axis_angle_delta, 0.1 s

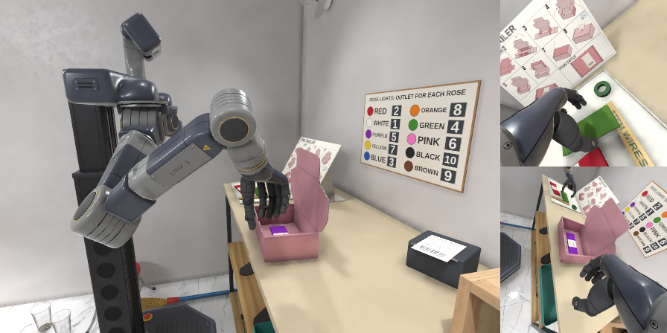R 334 -470 201, 0 0 -100, 64 77 0, 42, tips 15 18 124, 21 75 126, 4 75 126, -12 76 121, -27 77 109. L 520 251 60, -1 -6 -100, -100 6 0, 68, tips 15 -5 125, 24 -89 126, 7 -89 126, -10 -40 66, -21 -39 60. Base. Camera 220 -948 414, 20 96 -21, 98 -21 -2

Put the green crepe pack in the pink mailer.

right position: 0.0 0.0 0.0; gripper: 4.1; thumb: 0.0 0.0 0.0; index: 0.0 0.1 0.0; ring: 0.0 0.0 0.0; little: 0.0 0.0 0.0
left position: 0.0 0.0 -0.6; gripper: 6.8; thumb: 0.0 -0.1 0.0; index: 0.0 0.0 0.0; middle: 0.0 0.0 0.0; ring: 0.0 0.0 0.0; little: 0.0 0.0 0.0
base: 0.0 0.0 0.0
